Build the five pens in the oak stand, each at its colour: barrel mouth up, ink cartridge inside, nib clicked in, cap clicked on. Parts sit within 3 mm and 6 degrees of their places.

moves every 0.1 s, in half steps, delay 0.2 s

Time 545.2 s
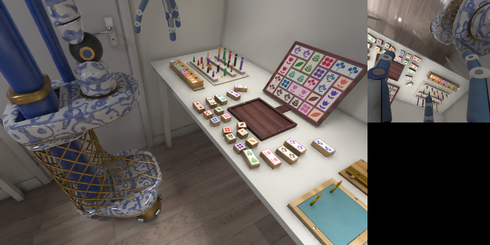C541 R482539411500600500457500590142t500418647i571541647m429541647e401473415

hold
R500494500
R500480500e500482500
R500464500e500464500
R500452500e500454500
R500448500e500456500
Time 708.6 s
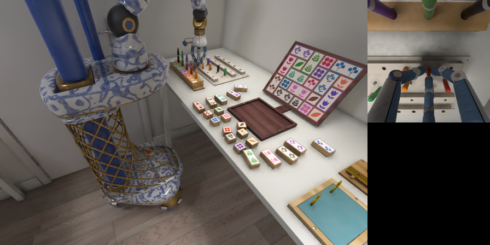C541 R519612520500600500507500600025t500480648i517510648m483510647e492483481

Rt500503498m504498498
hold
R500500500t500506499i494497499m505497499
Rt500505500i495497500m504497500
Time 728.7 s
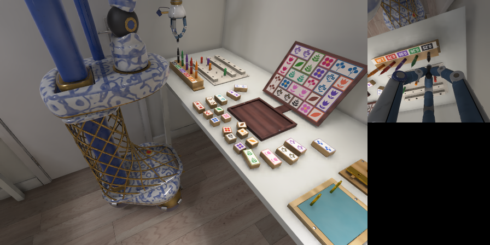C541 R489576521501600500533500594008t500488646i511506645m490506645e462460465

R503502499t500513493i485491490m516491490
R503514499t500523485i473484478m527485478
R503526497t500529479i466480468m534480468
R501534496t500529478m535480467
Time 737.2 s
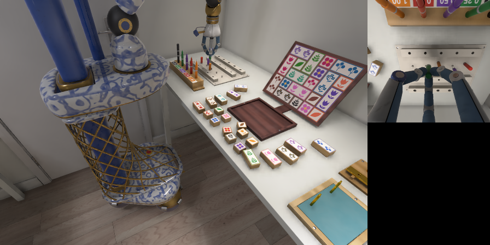C541 R527590501501600500507500600008t500487645i510505645m490506645e485469462

R399448525
R400454523
R407462521
R425476518
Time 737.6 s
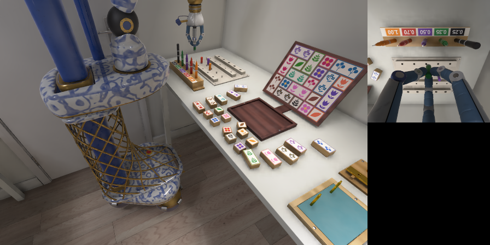C541 R509580506501600500507500600008t500487645i510506645m490506645e473463460

R447490512m516491489
R471498509
hold
R500500500501500503500
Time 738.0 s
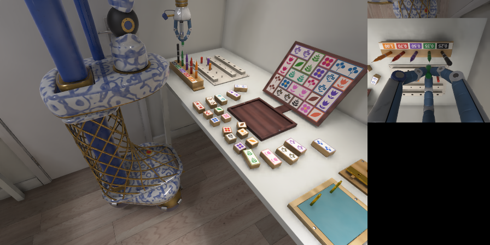C541 R495576509501600500507500600008t500487645i510506645m490506645e462459458

hold
hold
R502512501t500517490i479488484m521488485
R503526499t500527481i468482470m532481471
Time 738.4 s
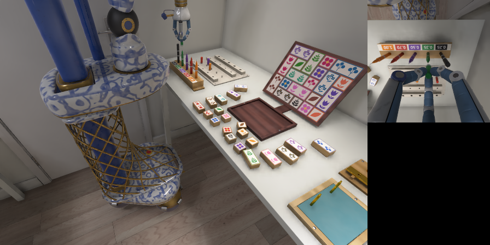C541 R495576509500600500507500600008t500487645i510506645m490506645e462459458

R503534499t500532476i463479462m537478462
R500536500t500532475i463479461m538478460
R500532500t500533473i462478458m539478457
R500530500t500534473i461477457m539477456
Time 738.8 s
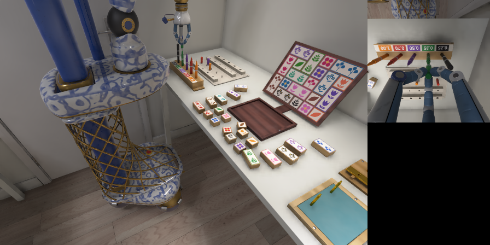C541 R495582509500600500507500600006t500488645i510506644m491505645e466461461

R500524500t500534472i460477455m540476454
R501522498i460477454m540476453
R501520498
R500520500
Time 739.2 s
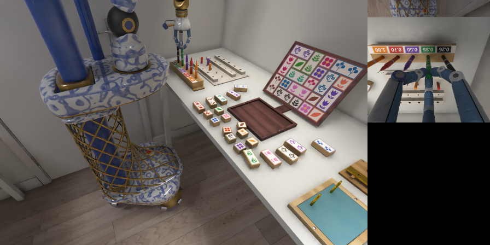C541 R495588509500600500507500600006t500489644i509506644m491506645e470462464

R500522500
R500524500
R499524497
hold
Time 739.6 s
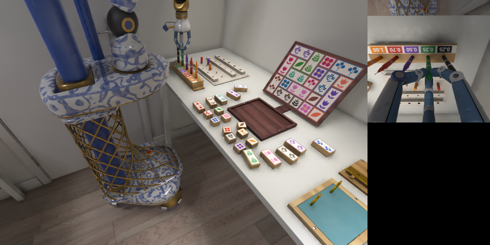C541 R495589509500600501507499600006t500490643i509506644m491506644e470463465

R499514497
R498504499
R498494499
R500484500
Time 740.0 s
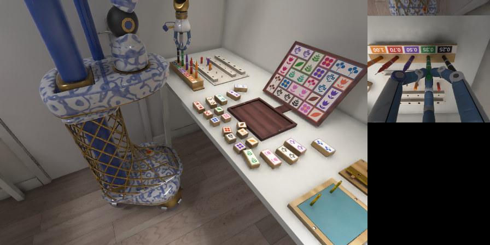C541 R495588509500600501507499600006t500490643i509506644m491506644e470463464

R500484500
hold
hold
hold
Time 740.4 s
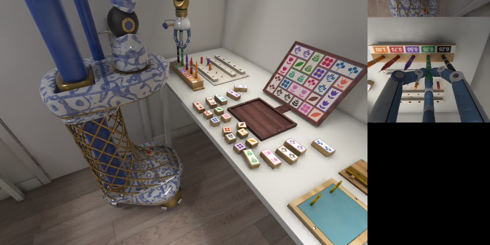C541 R495586509500600501507499600006t500489644i509506644m491506644e468462463

R501508498t500529479i465479466m536479465
R501514498t500512494i484491490m516491490
R500512500t500499500i499500500m501500500
Ri500501500m499500500
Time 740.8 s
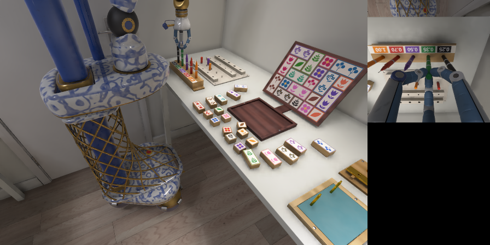C541 R495588509500600500507500600007t500489644i510506645m490506645e469462464

Rt500499499i501501499m499500499
Rt500499499i501501499m499501499
R500500500t500495500i505502500m495503500
R500496500t500488502i510505501m490506501
